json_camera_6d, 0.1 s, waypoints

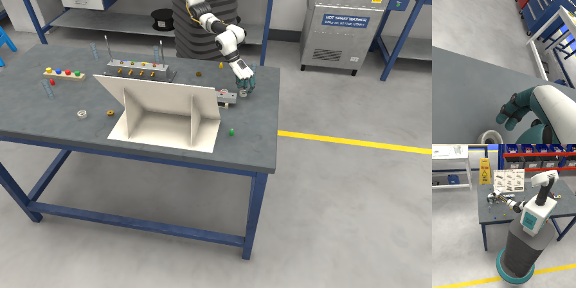R 128 -256 1340, -1 70 71, 77 46 -45, 38, tips 15 20 124, 24 73 125, 6 73 125, -10 40 66, -22 39 60. Base. Camera 1663, 1 -70 -71
{"arm": {"position": [0.128, -0.256, 1.340], "rotation": [0.641, -0.543, 0.542, 0.767, 0.462, -0.445], "gripper": 0.038, "thumb": [0.015, 0.020, 0.124], "index": [0.024, 0.073, 0.125], "middle": [0.006, 0.073, 0.125], "ring": [-0.010, 0.040, 0.066], "little": [-0.022, 0.039, 0.060]}, "base": [0.000, 0.000, 0.000]}

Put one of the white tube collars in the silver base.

{"arm": {"position": [0.127, -0.249, 1.346], "rotation": [0.648, -0.536, 0.541, 0.761, 0.467, -0.450], "gripper": 0.038, "thumb": [0.015, 0.020, 0.124], "index": [0.024, 0.073, 0.125], "middle": [0.006, 0.073, 0.125], "ring": [-0.010, 0.040, 0.066], "little": [-0.021, 0.039, 0.059]}, "base": [0.000, 0.000, 0.001]}
